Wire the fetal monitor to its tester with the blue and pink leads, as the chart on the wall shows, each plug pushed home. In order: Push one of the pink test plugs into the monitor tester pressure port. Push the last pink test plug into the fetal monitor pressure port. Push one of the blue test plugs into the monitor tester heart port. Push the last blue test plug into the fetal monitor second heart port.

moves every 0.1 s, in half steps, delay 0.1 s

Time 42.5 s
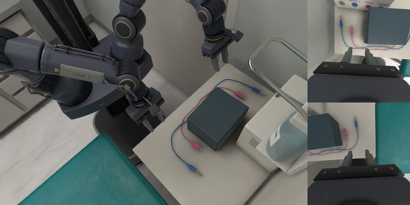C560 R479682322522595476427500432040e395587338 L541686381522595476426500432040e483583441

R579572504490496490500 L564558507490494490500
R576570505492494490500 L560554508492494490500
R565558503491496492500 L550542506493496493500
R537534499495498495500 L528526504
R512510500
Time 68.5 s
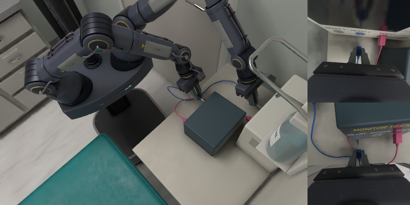C560 R518720368530591470429500430014e441617372 L572720357528591469426500433013e519610416

hold
hold
R500500498502500500500 L501498496500502500500
R504500493 L504498493
R506500491 L506498491
R506498491 L506498491
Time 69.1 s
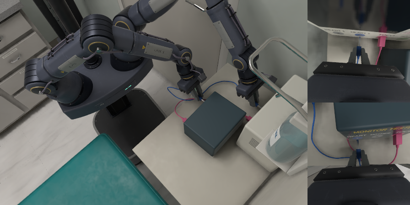C560 R518720367529591471429500430014e441617371 L573720356528591469425500434013e519611415

R506498491 L506496489
R506498491 L506498489
R506498493
hold
hold
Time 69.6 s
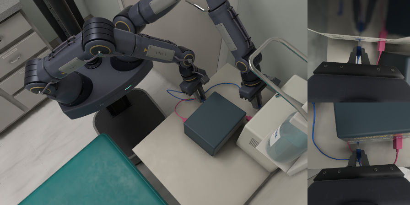C560 R520720365529591471429500430014e442618369 L575720353528591468425500433013e520613414

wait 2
R506498493 L506498491
R511498486498500500500 L512498482498500498500
R516498481 L517498477
R521498478498500498500e507516483 L520498473
R521498478 L522496474496500497500
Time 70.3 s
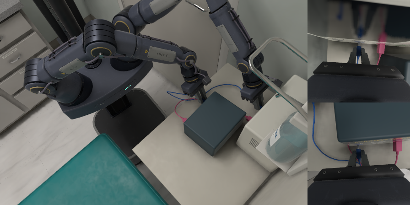C560 R522720364529591470429499430014e443620368 L577720352528591469426500433014e521614413

R524498472497500495500 L524498470
R518498479 L519498477
R511498486
hold
hold
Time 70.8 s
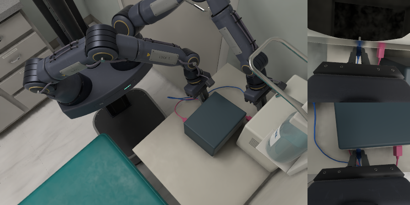C560 R524720362529591470429499430014e444623366 L579720349527591469425499433013e522617411

R503498495498500498500 L504496493497500495500
R496498501500500498500 L496496501498500498500
R495498503 L495496503
R496498501500500500526 L496496501498500500527
L496496499
hold
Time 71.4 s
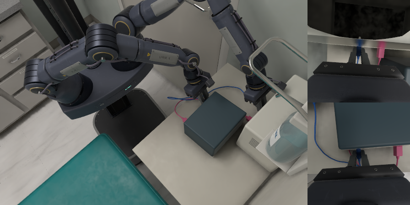C560 R524720362529591470429500430014e444622366 L579720349528591469425500433013e522615412

L496496499500500498500
hold
hold
R495496503 L497496504
R490482510 L490482510
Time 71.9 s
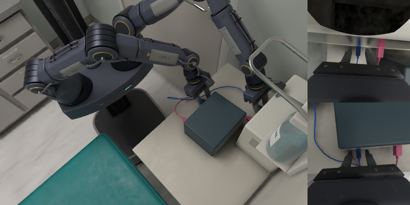C560 R524720362529591470429500430040e444621366 L578720349528591469426500433040e521615412

R480464518 L480464520
R469448531 L471446531
R460438539498500498540 L463436540500500500540
R454438544498500498540 L458436547500500500540
R454442546500500500540 L454442548500500500540
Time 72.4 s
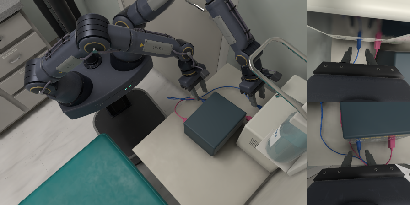C560 R519711367529591470429500430040e439613369 L573711355528591468426500433040e516606418

R460454539500500502540 L461454541500500500540
R469464531500500500540 L469464531500500500540
R480480516500502500540 L482480519500500502538
R491492506500502500539
R498498502500500500500
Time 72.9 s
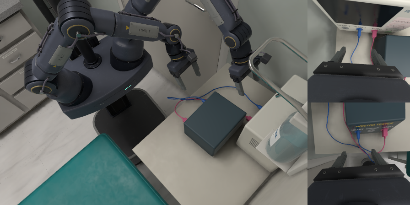C560 R510700376530590470428500430085e431603373 L565700365528590468426500433080e507596427

hold
R498498500
hold
hold
hold
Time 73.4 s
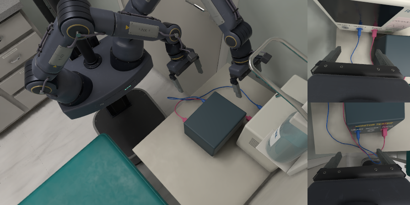C560 R510700376530591470428500430110e431603373 L565700365528591468426499433110e507596427

hold
hold
hold
hold
hold
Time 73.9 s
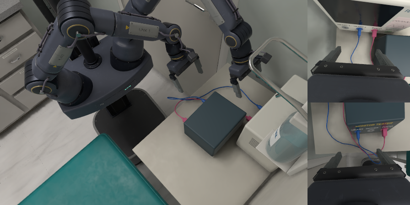C560 R510700376530591470428500430110e431603373 L565700365528591468426499433110e507596427

done
